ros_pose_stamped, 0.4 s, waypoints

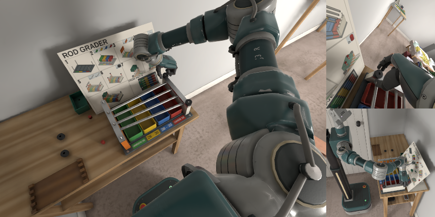R 537 -320 110, 0 1 -100, -3 -100 -1, 32, tips 15 23 124, 24 70 125, 6 71 125, -10 40 66, -22 39 59. Base. Head -32 59. Camera 112 -40 628, 44 -27 -86, -53 -85 0
pose: {position: {x: 0.5371, y: -0.3197, z: 0.1104}, orientation: {x: -1.000, y: 0.015, z: -0.001, w: 0.003}}
gripper: {position: 0.0325}
thumb: {thumb_x: 0.0149, thumb_y: 0.0231, thumb_z: 0.1244}
index: {index_x: 0.0240, index_y: 0.0704, index_z: 0.1254}
middle: {middle_x: 0.0062, middle_y: 0.0708, middle_z: 0.1252}
ring: {ring_x: -0.0098, ring_y: 0.0402, ring_z: 0.0663}
little: {little_x: -0.0218, little_y: 0.0386, little_z: 0.0593}
base: {forward: 0.0000, left: 0.0000, turn_left: 0.000}
head: {pan: -0.559, tilt: 1.022}

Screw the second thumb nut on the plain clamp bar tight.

pose: {position: {x: 0.5363, y: -0.3185, z: 0.1105}, orientation: {x: -0.997, y: -0.080, z: 0.001, w: 0.003}}
gripper: {position: 0.0079}
thumb: {thumb_x: 0.0161, thumb_y: 0.0424, thumb_z: 0.1201}
index: {index_x: 0.0226, index_y: 0.0598, index_z: 0.1232}
middle: {middle_x: 0.0062, middle_y: 0.0608, middle_z: 0.1228}
ring: {ring_x: -0.0098, ring_y: 0.0402, ring_z: 0.0633}
little: {little_x: -0.0208, little_y: 0.0396, little_z: 0.0568}
base: {forward: -0.0001, left: 0.0000, turn_left: 0.000}
